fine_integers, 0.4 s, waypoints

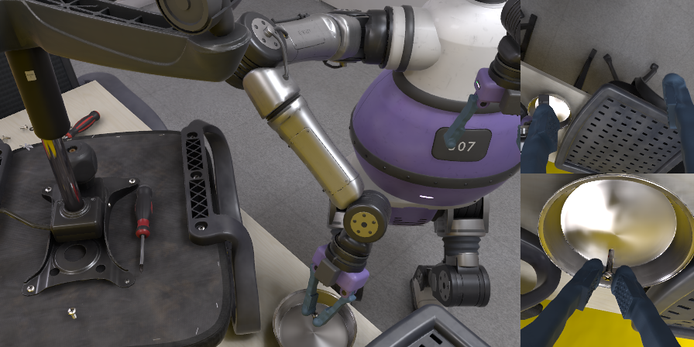R 542 -305 75, 31 -32 -89, 72 70 0, 11. L 373 -52 341, 0 0 -100, 0 100 0, 100. Camera 1040 -377 895, -71 -4 -70, -6 100 1
54178,-30536,7498,10503,24917,-2520,1095,37272,-5194,34149,-16,-31405,17,10000

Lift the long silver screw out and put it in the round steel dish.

54073,-30557,5234,10497,24922,-2506,30,37273,-5193,34148,-16,-31405,16,10000
